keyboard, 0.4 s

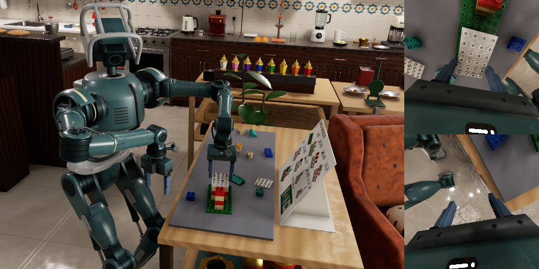R -140 724 1195, 1 100 0, 84 -1 -54, 75. L 96 724 1300, -1 100 -1, -100 -1 7, 69. Base. Camera 811, 1 39 92, 100 -3 0

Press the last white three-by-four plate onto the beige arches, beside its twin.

L> d1 r17 x31
